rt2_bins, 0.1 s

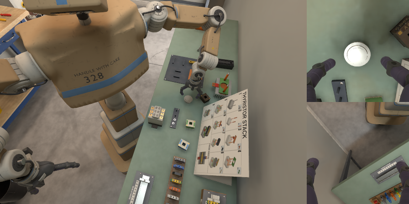R 314 -353 290, 0 0 -100, 0 100 0, 126, tips 0 -74 146, 0 74 147. L 233 407 59, 0 0 -100, 78 62 0, 76, tips 0 47 146, 0 -46 147. Base. Camera 567 -106 918, -43 29 -86, 57 82 -1

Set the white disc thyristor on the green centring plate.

0 128 128 128 128 128 128 0 128 128 128 128 128 128 128 128 122 128 128 128 101 128 128 128 128 128 128 128 128 128
